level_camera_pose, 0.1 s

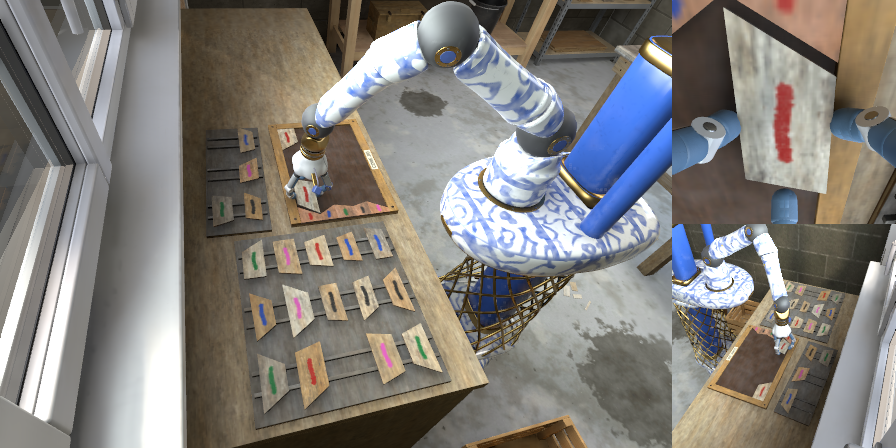R -12 755 776, -9 98 17, -95 -14 27, 62, tips 0 -38 147, 34 20 147, -34 20 146. Base. Camera 781, 7 76 65, 100 -10 0
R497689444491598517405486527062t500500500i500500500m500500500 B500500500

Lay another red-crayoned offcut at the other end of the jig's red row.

R497689444491598517405486527047t500502500i497496499m500499501
